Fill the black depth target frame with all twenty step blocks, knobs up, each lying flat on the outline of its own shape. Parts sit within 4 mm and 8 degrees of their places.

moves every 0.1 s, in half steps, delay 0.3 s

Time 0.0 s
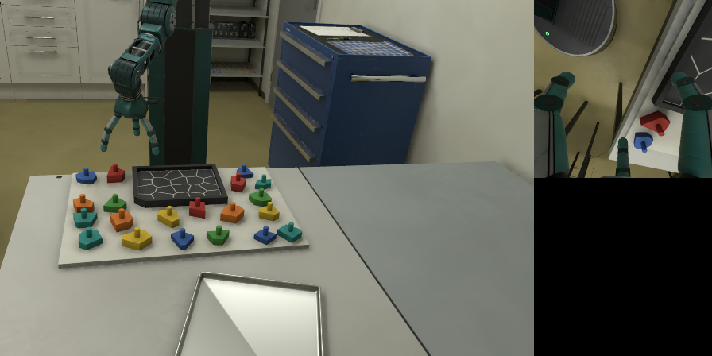C527 R414652580500600500508500400148t500416653i573542653m427542653e424570623

hold
R500494500e500494500
R500480500e500480500
R500466500e500466500
R500460500e500460500
R500466500e500464500
R500480500e500478500
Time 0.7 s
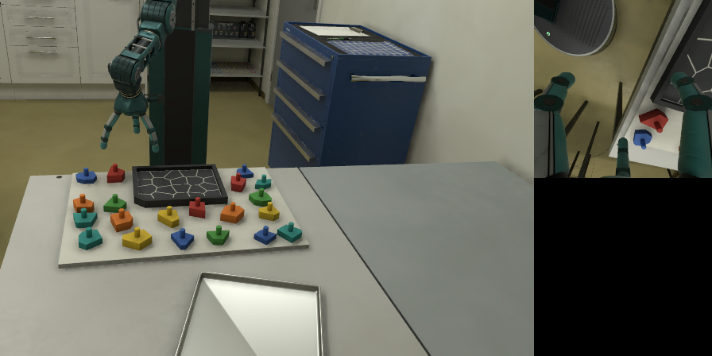C527 R414649580500600500508500400148t500416653i573542653m427542653e424568623

Re500492500
R500500500
hold
hold
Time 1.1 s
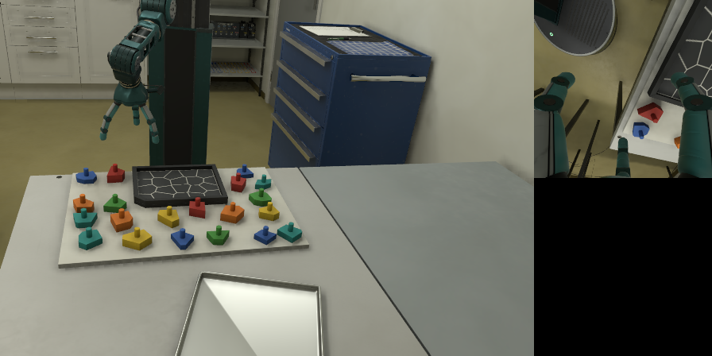C527 R414643580500600500508500400148t500416653i573542653m427542653e424561623

hold
R501500504500494500500t500506500i495497500m505497500
R499500508500486500500t500512500i490494500m510494500
R500500518500468500500t500511500i490494500m510494500
R502500527500450500500t500509500i491495500m509495500
R503502537500434500500t500506500i491495500m509495500
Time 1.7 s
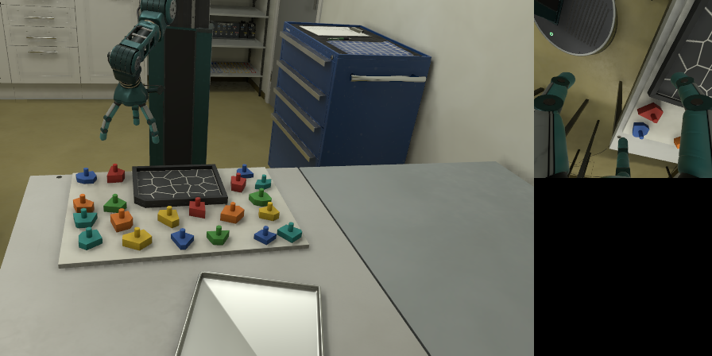C527 R414643580500600500510500401148t500417653i572541653m428541653e425561623

R503502543500426500500t500505500i491495500m509495500
R503500546498422501500t500505500i491495500m509495500
R501500544498422501500t500507500i491495500m509495500
R503500546501422502500t500508500i491495500m510495500
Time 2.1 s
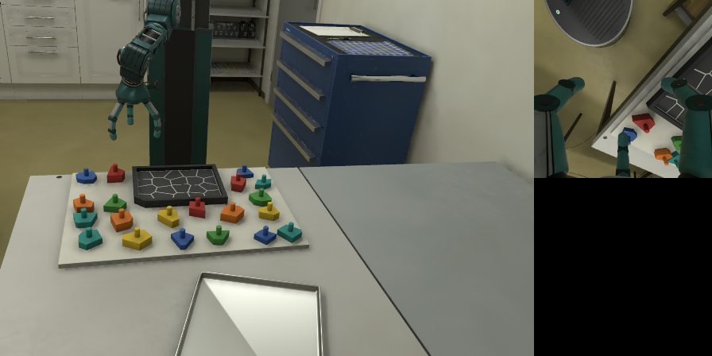C527 R414643586501600500544500410121t500431653i559534653m441534653e428566633

R503500543501422502500t500508500i490494500m510494500
R502502538500430500500t500508500i490494500m510494500
R502502533500442500500t500508500i490494500m510494500
R501500523500460500500t500508500i490494500m510494500
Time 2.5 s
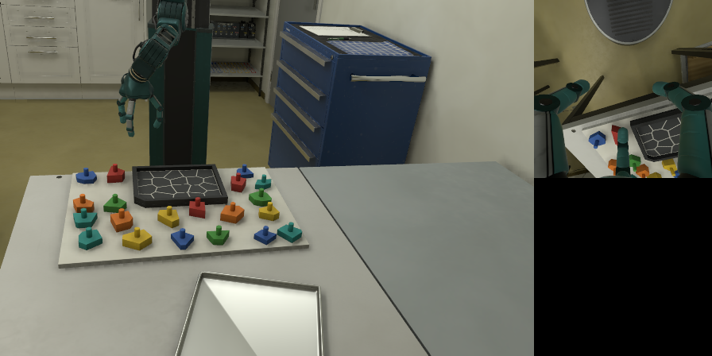C527 R414643595500600500587500451099t500439653i548528653m452528653e431571651

R502500511500480500500t500508500i489494500m511494500
R501500504500492500500t500511500i489494500m511494500
Rt500512500i489493500m511493500
Rt500513500i489493500m511493500
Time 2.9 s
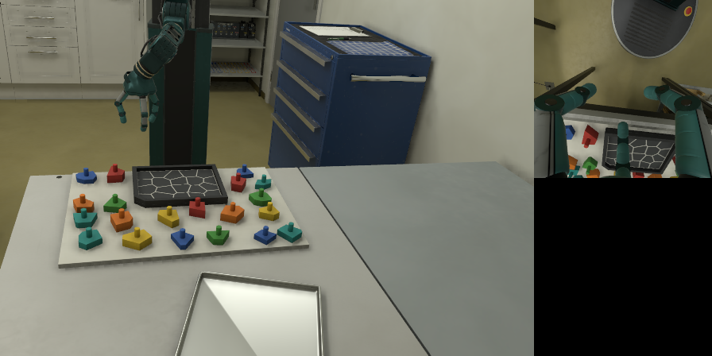C527 R415643602500600500600500493074t500449653i537521653m464521653e431573665

Rt500513499i490494499m510494499
Rt500513499i494497499m506497499
Rt500513500i496498500m504498500 B502500501
Rt500502500i497498499m503498499 B509500506
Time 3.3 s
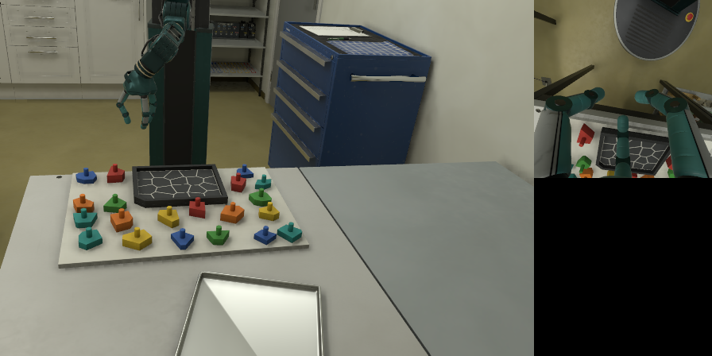C527 R415643603500600500600500497045t500462653i524514653m477514653e431573667

Rt500509496i485491493m515491493 B521500513
R500502494500500500500t500504500i499500500m501500500 B533501521
Rt500508498i493496497m507496497 B544501528
Rt500496502i507504503m493504503 B552501532
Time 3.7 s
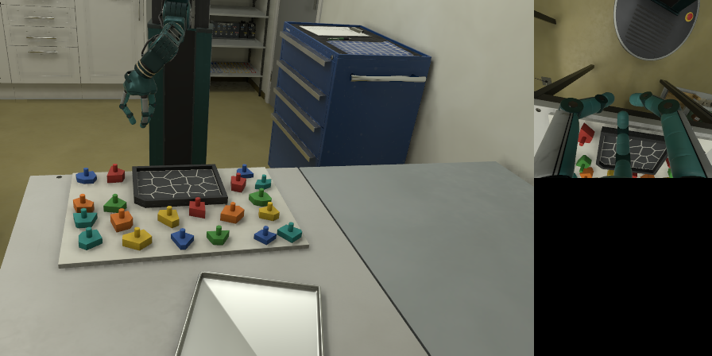C527 R415643602500600500600500497025t500477653i517510653m483510653e431573665

R502502496t500499501 B559502536
B563502540
B564502539
B562502539
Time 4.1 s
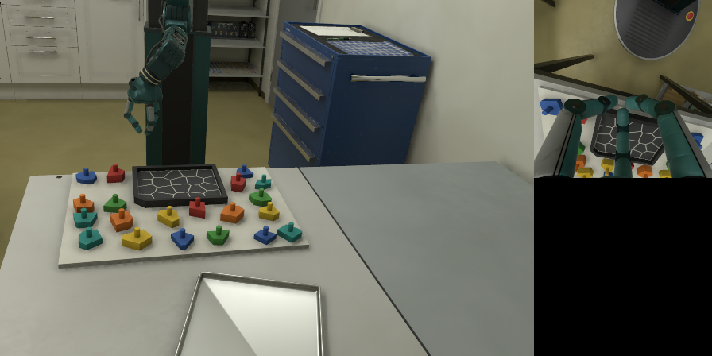C527 R424643583500600500600500505012t500482651i511506650m490506650e435573648

B559502537
B554502533
B545502528
B535501521
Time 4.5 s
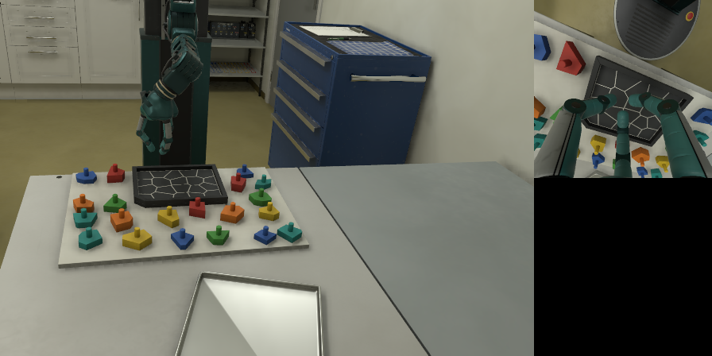C527 R440643555500600500599500517021t500480652i516509652m484509652e443573621

B524501513
B512500506
hold
hold
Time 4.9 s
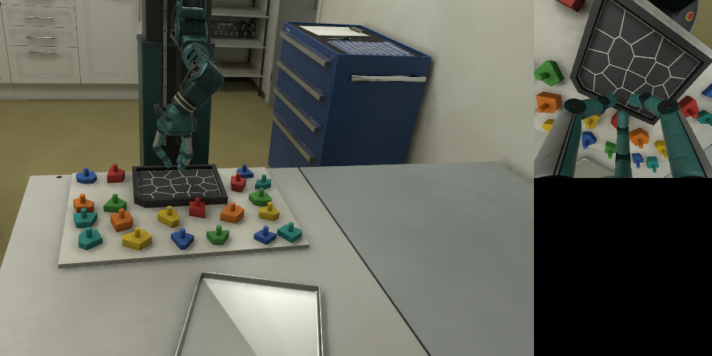C527 R455644536500600501597500525022t500480652i516509652m484509652e452573603

hold
hold
hold
hold
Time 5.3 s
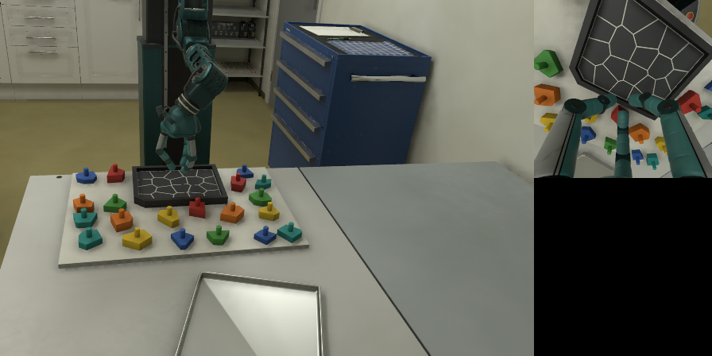C527 R456643534500600500596500526022t500480652i516509652m484509652e453573600

hold
hold
R499500496500498500500
R500500484500492500500
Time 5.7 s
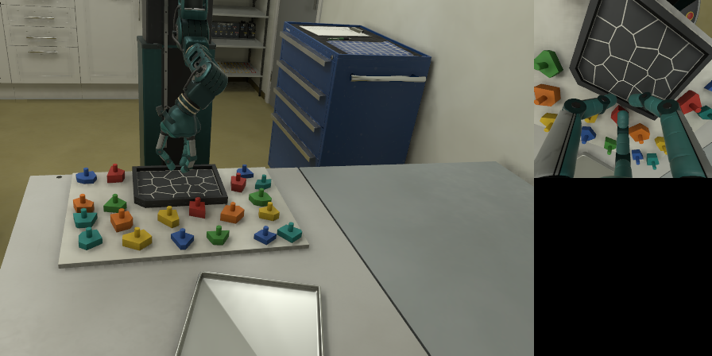C527 R457643534500600500596500526022t500480652i516509652m484509652e453573600

R499500459500482500500
R497500433500470500500
R497502412500460500500
R497504402500456500500
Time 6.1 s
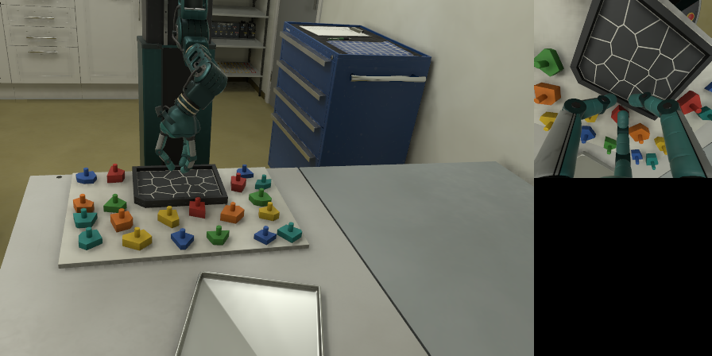C527 R456643533500600500596500529022t500480652i516509652m484509652e453573599

R496514410499460498500
R498526430497468500500
R499534456497478500500
R500536482
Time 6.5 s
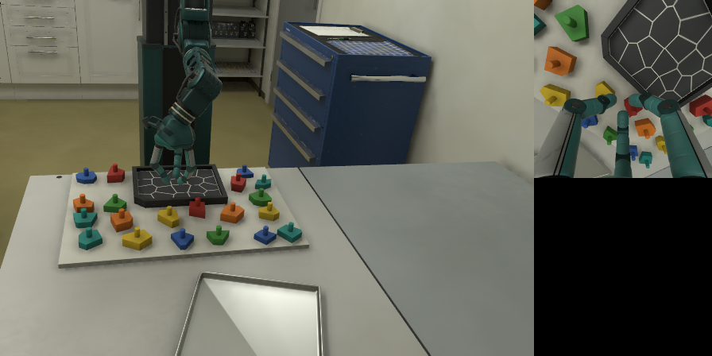C527 R456644515500600501584500554022t500480652i516509652m484509652e456572586

R500526494498498501500
R500514500
R500506500
hold
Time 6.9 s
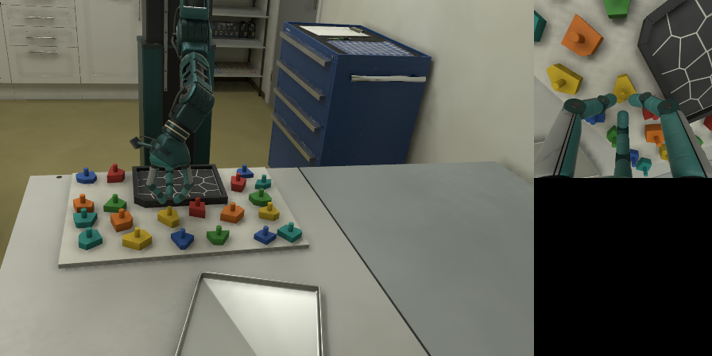C527 R455651504500600500574499568022t500480652i516509652m484509652e457570577

R500500500
hold
hold
R498508501
R498518501
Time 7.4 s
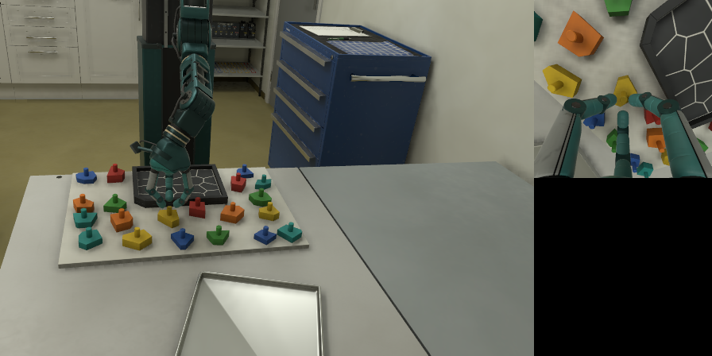C527 R455653504500600500574500568022t500480652i516509652m484509652e457569576

R498520501
R500520500t500502500i498499500m501499500
R500516500t500505500i497498500m503498500
R500510500
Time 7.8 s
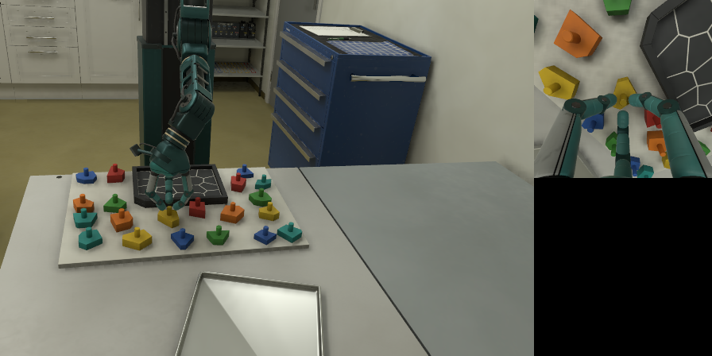C527 R455655504500600500574500568022t500480652i516509652m484509652e458569575

Rt500505500i496498500m504498500
Rt500505500i496498500m504498500
hold
Rt500503498i496498498m504498498
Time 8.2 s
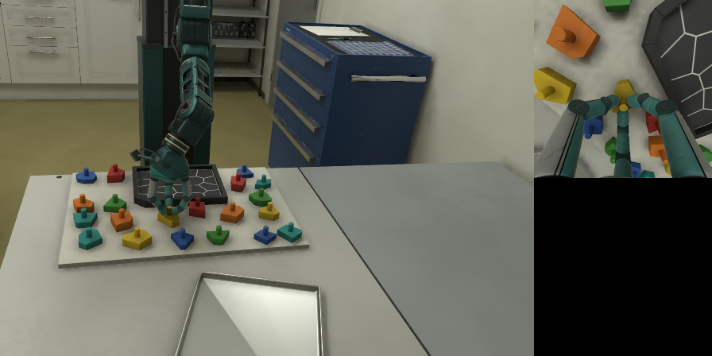C527 R455658504500600500574500568015t500485652i514508652m486508652e458568573

Rt500508495i489494493m511494493
Rt500513492i483490488m517490488
R498490501t500513493i483490489m517490489
R498478507500504500500
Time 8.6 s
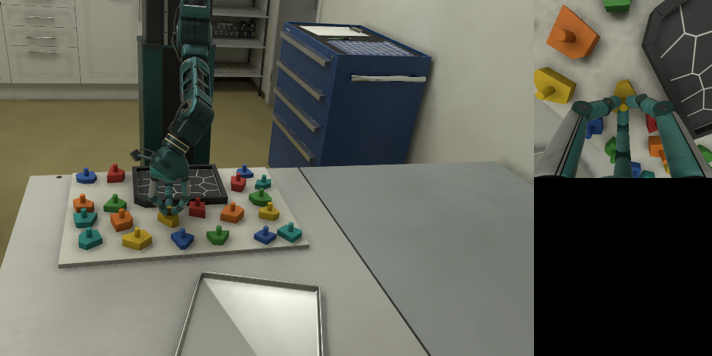C527 R455658504500600500574500568010t500487652i512507652m489507652e458568573

R497466527500516500500i484491490m516491490
R495460549502530499500
R491472577502548499500
R489488603500564500500
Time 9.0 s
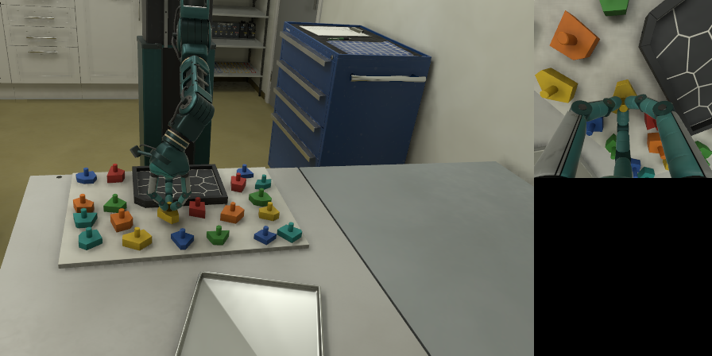C527 R455655505500600500576500565007t500489651i510506651m490506651e458569575

R485498617500574500500
R483500624501578502500
R485502625503580500500
R485502619503578500500
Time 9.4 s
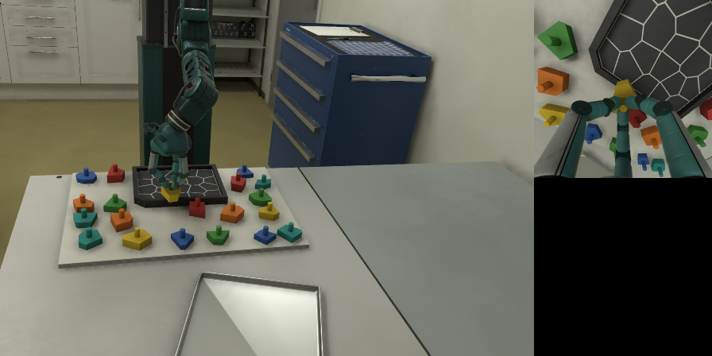C527 R453650524501600499595500531007t500489651i510506651m490506651e455572589

R486502605503568500500
R488502587503554500500
R493504556500536500500
R498506528500518500500
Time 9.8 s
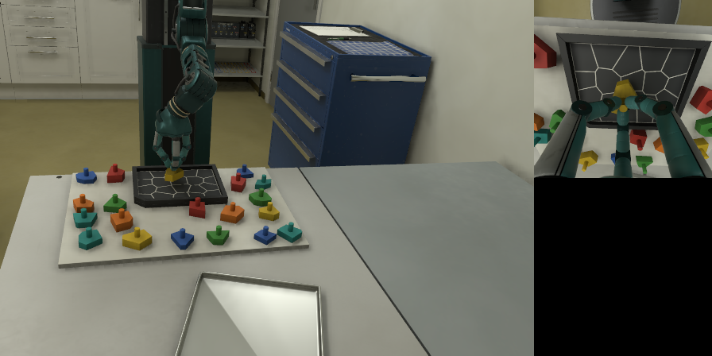C527 R449650550500600500596500474007t500489651i510506651m490506651e452572605

R498506510
R500506503503502500500
hold
hold
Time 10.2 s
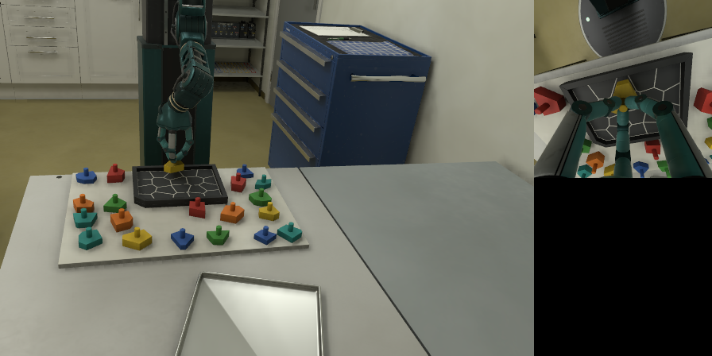C527 R448651561500600499588499452007t500489651i510506651m490506651e450571613

hold
R500504500
R500510500501502502500
R499512498
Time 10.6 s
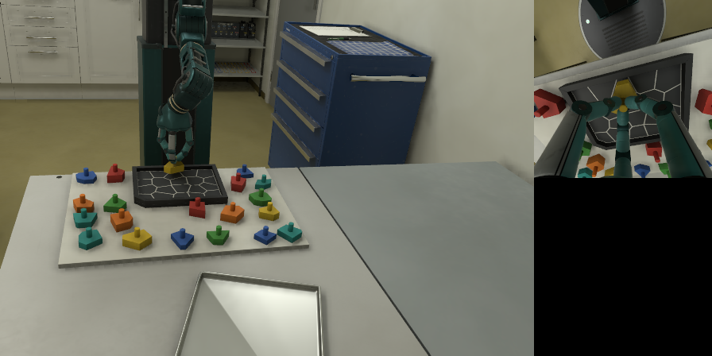C527 R448652561500600500588500452007t500489651i510506651m490506651e450571613

R499512498
R500514503
R500516503t500509495i488493493m512493493
R500512503t500503499i496497498m504497498
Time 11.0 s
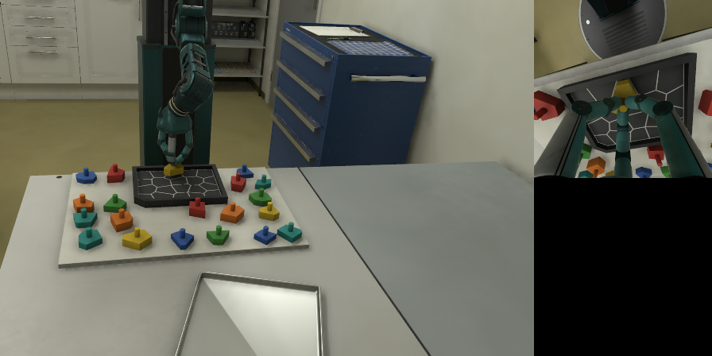C527 R448654561499600501587501451007t500489651i510506651m490506651e450572612

R500506500t500499500i501500500m499500500
Rt500499500i501501500m499501500
Rt500498500i501501500m498501500
Ri501501500
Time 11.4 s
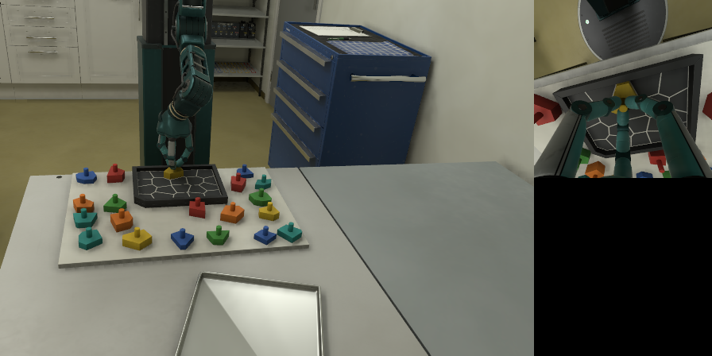C527 R448656561499600501587501451008t500488652i511506651m489506651e451572611

Rt500498500
R500498500t500499500
R500492500t500499500i501501500m499501500
R498484501499500498500t500497500i503502500m497502500
R494470500500496497500t500496501i503502501m497502501
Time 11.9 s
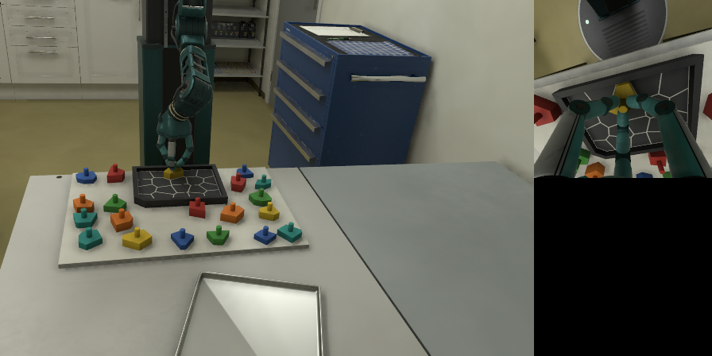C527 R448657561499600501587501451013t500486652i513507652m487507651e451572611

R487462498503490497500
R471474491507476496500
R451490487509458495500
R429498482505440493500
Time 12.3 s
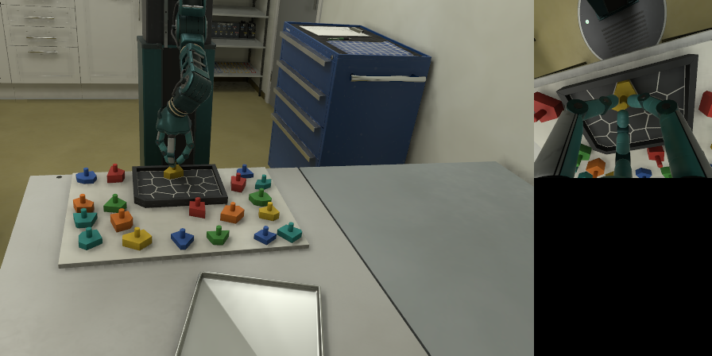C527 R448653561501600501588500452018t500483652i515509652m485509652e450571613

R413500480499428493500
R409500481496424493500
R413500483495426497500
R422500483492434499500
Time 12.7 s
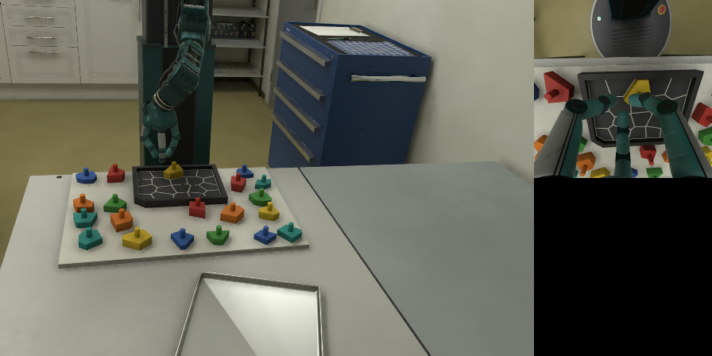C527 R437649558504600506598497480021t500481653i516509652m484509652e454571614

R432500483492442499500
R444500485491452505500
R458504492491464508500
R476510497492480507500
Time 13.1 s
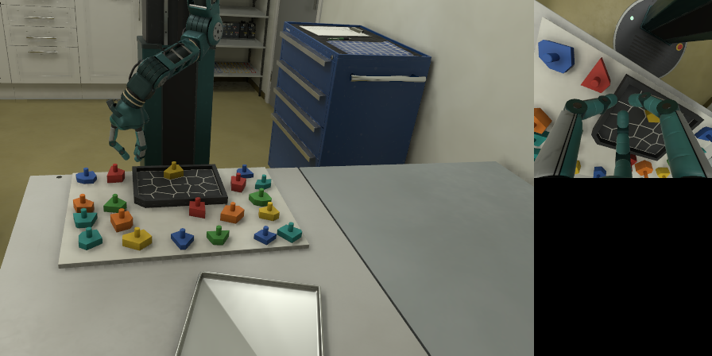C527 R419649555506600506594492534021t500481653i516509652m484509652e461571613

R487512498494490505500
R496510498
R500506500
R500504500
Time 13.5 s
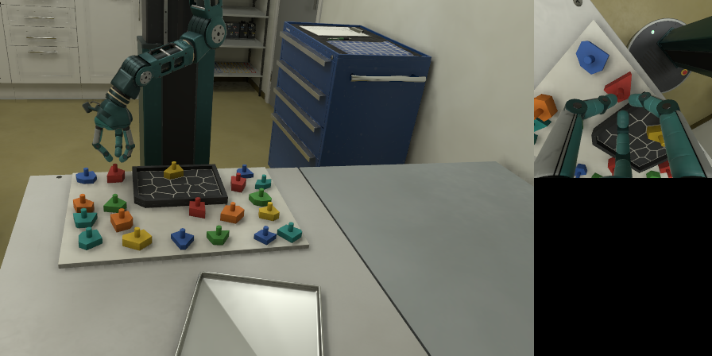C527 R409650552501600502581498558021t500481653i516509652m484509652e463571610

hold
hold
hold
R500508500
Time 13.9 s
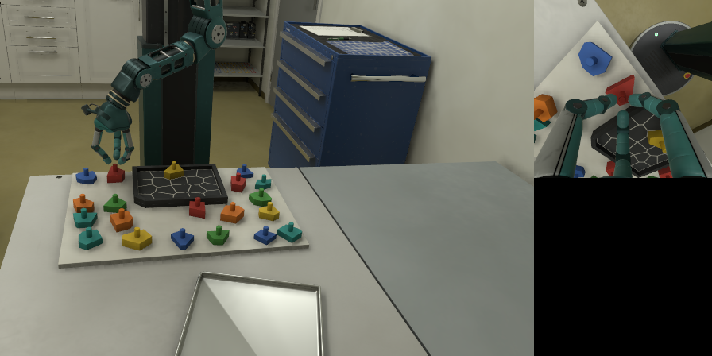C527 R409652552500600500580500560021t500481653i516509652m484509652e463571610

R499516498
R499520498
R499520498t500503500i498499500m502499500
R500516500t500505500i496497500m504498500
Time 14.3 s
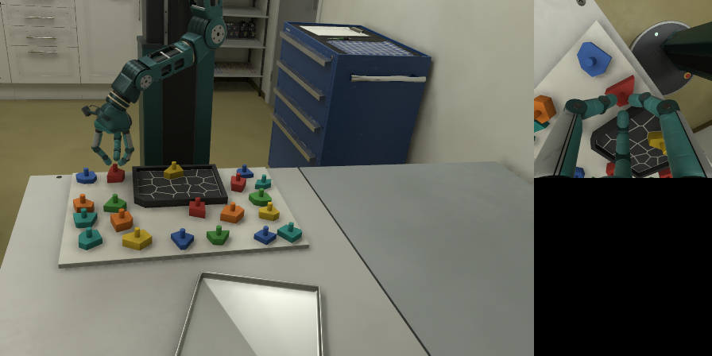C527 R409653552500600500580499559021t500481653i516509652m484509652e462571610

R500510500t500506500
Rt500506500i495497500m504498500
Rt500502499i498499499m502499499
Rt500506496i492495495m508496495
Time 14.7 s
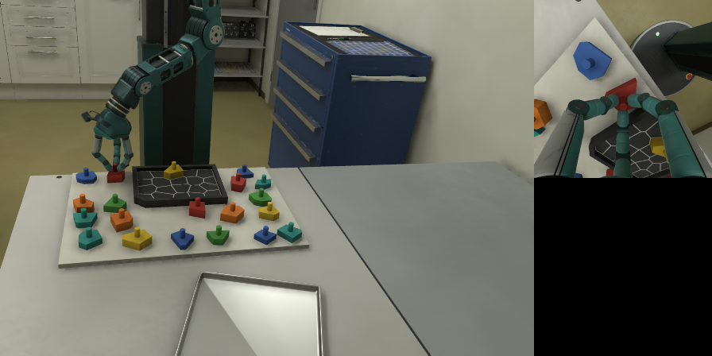C527 R409657552500600500580499559015t500485653i514508653m486508652e461572608

Rt500510494i486492491m513493492
Rt500512493i484491490m515492491
R500498500t500509495i488493493m511494494
R500492500
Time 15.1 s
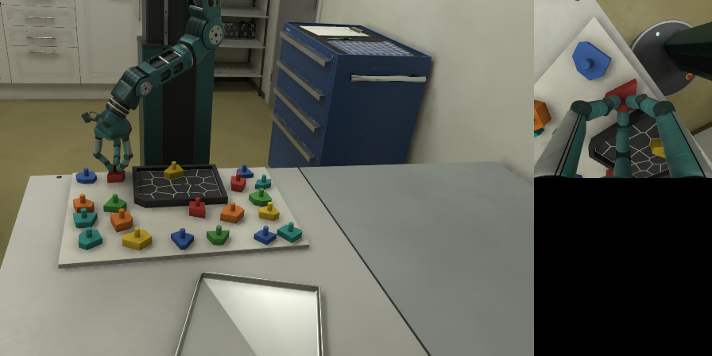C527 R409657552500600500580500559009t500487652i511507652m489506651e461572608

R503482500500502500500
R508464503502510499500t500509496
R515452505503520497500
R527462506505536496500
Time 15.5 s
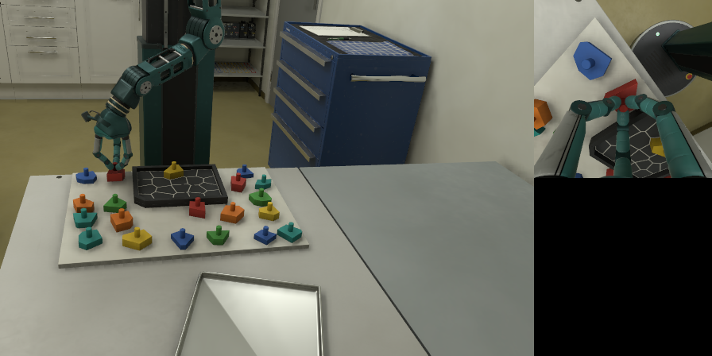C527 R408656552500600500581500559008t500488651i511506652m490506651e461572608

R538480510506550498500t500510495i486492492m512493493
R545492512503562500500t500512494i485491490m514492492
R549496513501572502500t500513493i483490489m515491491
R554498516503578503500
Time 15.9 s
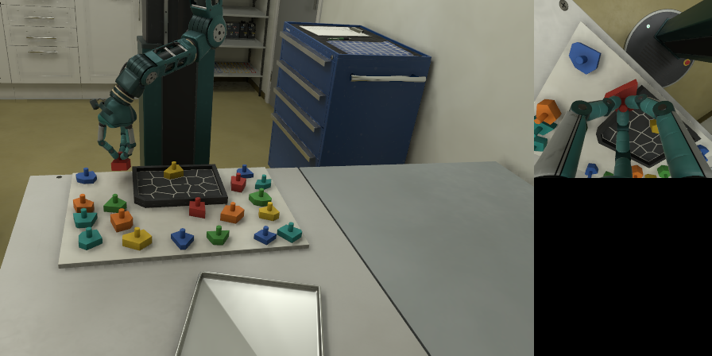C527 R413648553503600502591497541008t500488652i511506652m490506651e462571612

R559500515503580503500i483490489
R559502515501580502500
R556502515501576502500
R546502513498564501500
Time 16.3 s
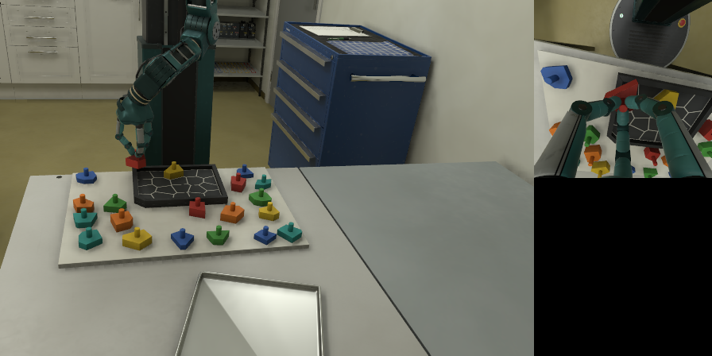C527 R424647557501600503599499488008t500488651i511506651m490506651e458571615

R536502508497548500500
R524504506499530498500
R511504504500514497500t500511494i486491491m512493492
R506504500500506497500t500509495i488492492m510494494
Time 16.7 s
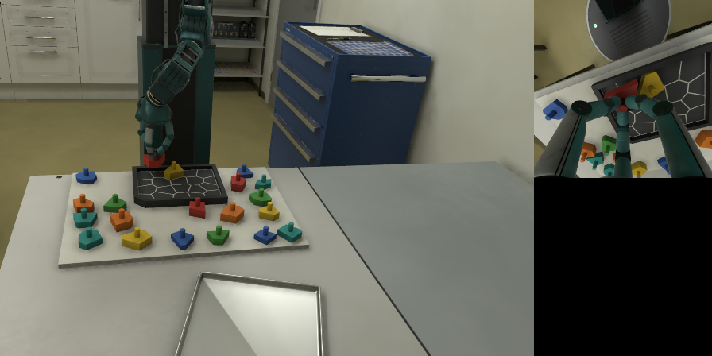C527 R435648560499600501580501440008t500488652i511506651m490506651e454571613

Rt500508496i489492493m510494495
R500502500i489492493
Ri489492493
hold
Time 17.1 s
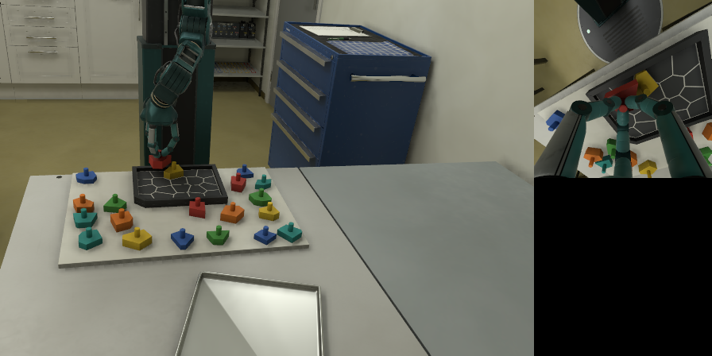C527 R438648561500600500573500432008t500488652i511506651m490506651e454572612

hold
R500504500502496499500
R500510500504492499500
R500512500
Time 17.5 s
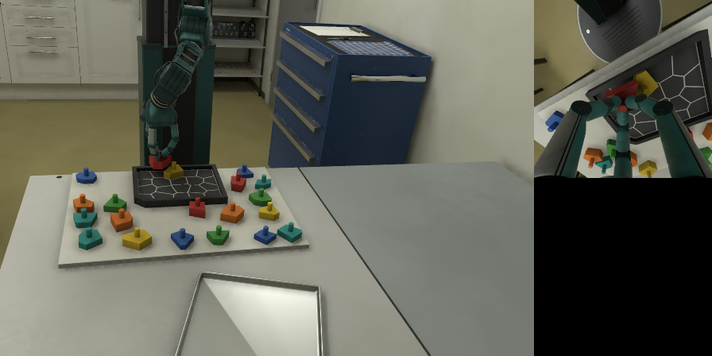C527 R437649561500600500573500432008t500488652i511506651m490506651e454572612

R500512500i489492493m510494494
R500514500i489492493
R500516500i489492493
R500518500i489492493
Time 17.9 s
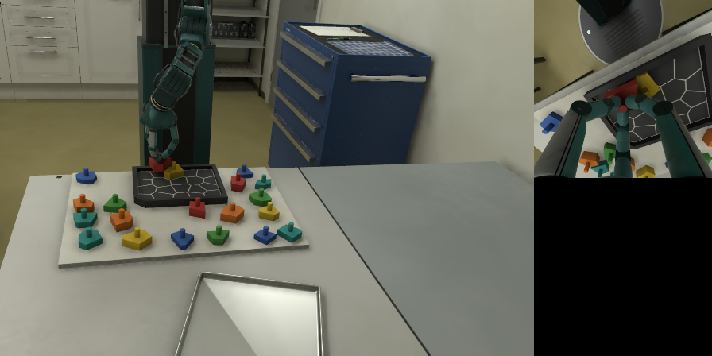C527 R437651561501600502576501435008t500488652i511506651m490506651e454572610

R503516500t500507497i492494495m507495496
R501512502t500502499i497498499m503498499
R501506502t500499500i501500500m499500500
Rt500499500m499501500
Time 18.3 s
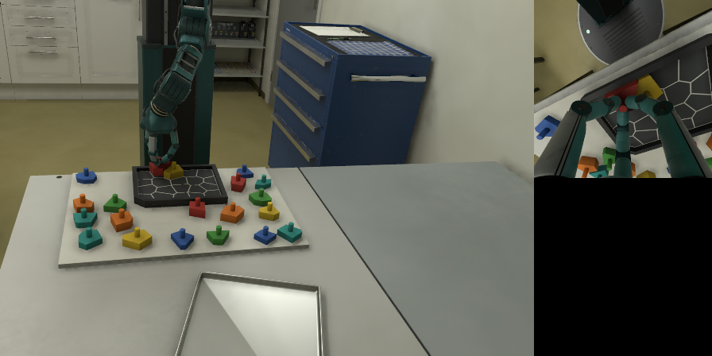C527 R438654561501600502576501435008t500488652i511506651m490506651e454572609

Rt500498500i501501500m498501500
Ri502501500m498501500
Rt500498500
hold
R500490500497498500500m499501500
